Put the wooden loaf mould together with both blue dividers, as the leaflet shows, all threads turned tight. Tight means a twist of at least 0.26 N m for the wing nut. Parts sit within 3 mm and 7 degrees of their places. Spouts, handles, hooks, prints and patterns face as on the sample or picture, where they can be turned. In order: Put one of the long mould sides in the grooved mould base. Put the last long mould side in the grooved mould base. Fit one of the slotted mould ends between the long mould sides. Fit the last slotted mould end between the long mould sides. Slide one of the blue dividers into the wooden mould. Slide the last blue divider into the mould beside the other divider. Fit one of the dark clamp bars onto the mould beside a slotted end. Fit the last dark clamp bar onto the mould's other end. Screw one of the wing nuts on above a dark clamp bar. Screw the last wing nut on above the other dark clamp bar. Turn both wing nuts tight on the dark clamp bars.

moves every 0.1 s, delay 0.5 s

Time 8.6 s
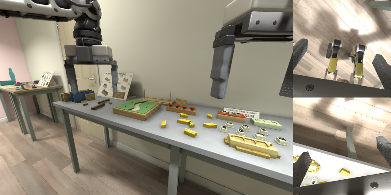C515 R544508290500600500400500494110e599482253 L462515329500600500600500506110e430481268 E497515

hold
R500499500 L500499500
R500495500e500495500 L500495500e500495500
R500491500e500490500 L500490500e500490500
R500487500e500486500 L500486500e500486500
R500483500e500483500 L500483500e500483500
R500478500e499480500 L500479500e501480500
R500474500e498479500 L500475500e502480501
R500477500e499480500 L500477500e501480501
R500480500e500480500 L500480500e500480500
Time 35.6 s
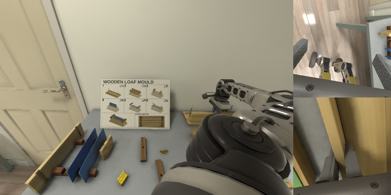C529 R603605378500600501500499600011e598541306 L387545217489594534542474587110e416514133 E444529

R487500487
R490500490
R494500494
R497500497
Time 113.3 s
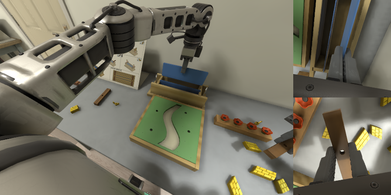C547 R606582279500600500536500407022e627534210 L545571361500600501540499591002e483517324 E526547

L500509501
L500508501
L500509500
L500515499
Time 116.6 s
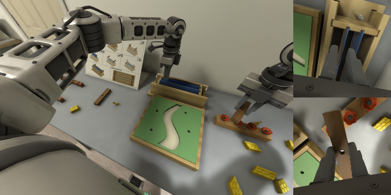C547 R586577314500600500570500429022e614534252 L520580361500600500540500592016e452519330 E526547

R484500529501490500500 L458501500
R491504518501494500500 L471503500
R498509508 L485505500
R501509502 L494505500
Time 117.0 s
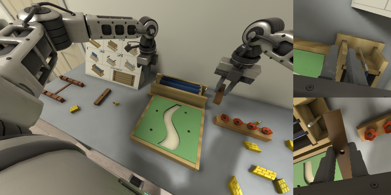C547 R573574336500600499587500451022e596530269 L493580361500600500540500592016e430519327 E526547

hold
R500500500
hold
hold
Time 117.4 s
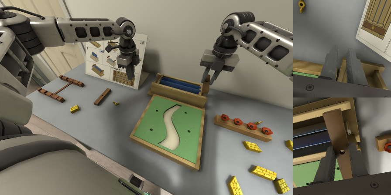C547 R568575345500600500592500460022e586529276 L479581361500600500540500591016e419520322 E526547

R504503500
R509505500
R512507500500500501500
R512508501
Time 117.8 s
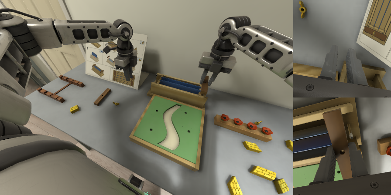C547 R568576345500600500591500460022e586529276 L479582361499600500540500591016e419520322 E526547

R508508501
R503507500
R500507500
R500507500
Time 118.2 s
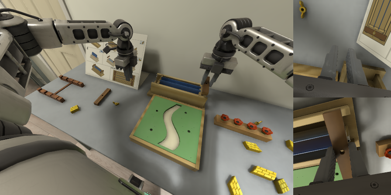C547 R571578345499600500591501460022e587530275 L479582361499600500540500592016e419520322 E526547

R500507500
R500507500
R500507500
R500507500
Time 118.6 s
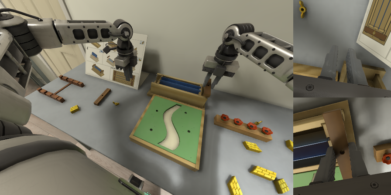C547 R573582345499600500591501460022e587532275 L479582361499600500540500591016e419520322 E526547

R500507500
R500506500
R500503500
hold
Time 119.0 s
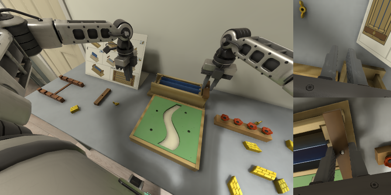C547 R573585345499600500591501460022e587533275 L479582361499600500540500591016e419520322 E526547

hold
hold
R500500500500500500510
hold
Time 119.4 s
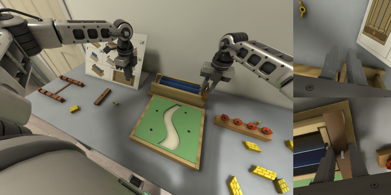C547 R573587345499600500591501460022e587534275 L479582361499600500540500591016e419520322 E526547

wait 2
R500498500 L500501500500499500500
R500493500 L497501499500496500500
R500486500 L492502498500491500500
R502479497 L488503498500486500500
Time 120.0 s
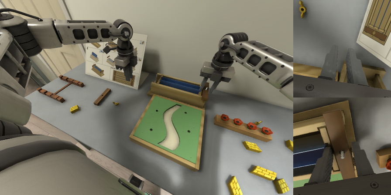C547 R573587345499600500591501460032e587534275 L479582361499600500540500591016e419520322 E526547

R506475493500500499500 L485504497500483500500
R514482484 L484504497500482500500
R522494474 L484503497500481500500
R531501465 L485503497500481500500
R534503461 L485504497500482500500
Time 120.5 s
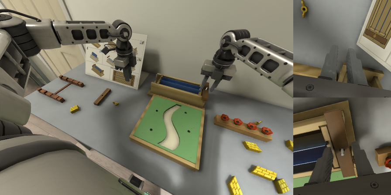C547 R573583345499600500592501460032e588532274 L477582360500600500531500595016e416521321 E526547

R535503459 L484504497500482500500e489499492
R535503459 L484504497500481500500
R535504459 L485503497500481500500
R535504459 L484504497500482500500
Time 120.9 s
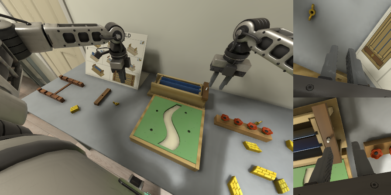C547 R583577334500600501592500460032e602531265 L469584359500600500499500600016e410522317 E526547

R535503460 L484504498500482500500
R534503461 L484504497500481500500
R530504466 L485504497500481500500
R524505472 L485504497500482500500
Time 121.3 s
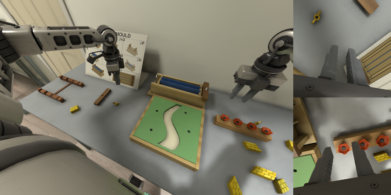C547 R597578318500600501592500460032e617533247 L463586358500600500474500597016e405523314 E526547

R514506483 L484504497500482500500
R506505493 L484503497500481500500
R502503499 L484504498500481500500
R501502500 L484504497500482501500
